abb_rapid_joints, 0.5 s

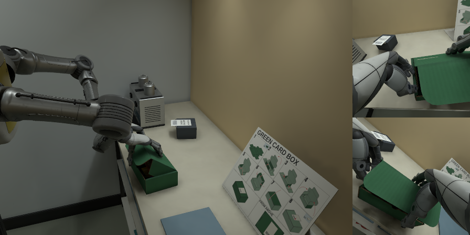R joints 80 40 -115 117 15 -68 121, 588 -55 939, 11 1 -99, 99 10 11, 104, tips 9 -12 131, 26 120 131, 6 121 133, -11 120 129. L joints 61 48 -99 115 13 -60 139, 589 80 910, 5 -42 -90, -94 -31 9, 32, tips 15 -26 134, 25 -75 135, 7 -75 135, -12 -76 132. Torso joints 839. Base. Camera 376 -1119 1651, 29 85 -43, 95 -32 -1
T_ROB_R: MoveAbsJ [79.5,40.2,-114.9,116.9,15.5,-67.7,121.2], vmax, fine, tool0;
T_ROB_R: g_MoveTo 103.7;
T_ROB_R: Set_thumb [8.7,-11.8,130.9];
T_ROB_R: Set_index [25.6,120.1,131.3];
T_ROB_R: Set_middle [6.4,120.7,133.2];
T_ROB_R: Set_ring [-11.1,120.3,129.1];
T_ROB_L: MoveAbsJ [61.0,48.3,-98.9,114.6,12.8,-59.7,138.5], vmax, fine, tool0;
T_ROB_L: g_MoveTo 32.4;
T_ROB_L: Set_thumb [14.6,-26.3,134.4];
T_ROB_L: Set_index [24.8,-75.0,135.2];
T_ROB_L: Set_middle [6.6,-74.9,135.3];
T_ROB_L: Set_ring [-11.6,-76.2,131.6];
Set_torso [838.6];
Set_base [0.0,0.0,0.0];

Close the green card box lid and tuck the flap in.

T_ROB_R: MoveAbsJ [77.4,39.2,-114.7,112.1,11.6,-66.0,121.2], vmax, fine, tool0;
T_ROB_R: g_MoveTo 95.2;
T_ROB_R: Set_thumb [7.6,-8.1,131.7];
T_ROB_R: Set_index [24.6,112.2,134.3];
T_ROB_R: Set_middle [6.3,114.5,133.4];
T_ROB_R: Set_ring [-11.0,112.4,131.0];
T_ROB_L: MoveAbsJ [60.4,47.6,-99.3,113.3,12.5,-59.2,138.5], vmax, fine, tool0;
T_ROB_L: g_MoveTo 17.5;
T_ROB_L: Set_thumb [15.4,-29.4,134.4];
T_ROB_L: Set_index [24.1,-71.9,134.8];
T_ROB_L: Set_middle [6.6,-75.0,135.4];
Set_torso [837.7];
